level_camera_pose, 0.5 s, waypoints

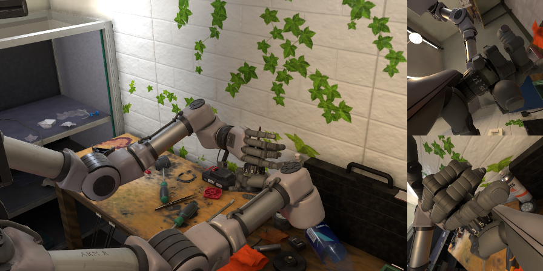R 53 555 921, -92 9 38, 39 28 88, 0, tips 28 57 106, 26 108 122, 5 32 96, -11 54 122, -40 102 103. L 162 492 909, 96 9 -27, 24 31 92, 79, tips -2 10 121, 26 -105 124, 5 -64 117, -12 -57 112, -40 -102 103. Base. Camera 1462, -1 43 90, 100 3 0
R513639480408509538539528588000t500500500i500500500m500500500r500500500l500500500 L541623477596509473524531592079t500500500i500500500m500500500r500500500l500500500 B500500500

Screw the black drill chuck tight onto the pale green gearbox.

Rt500509493m500497497l500499501 L540624479598511481514533593095t500501500m500467506r498468508
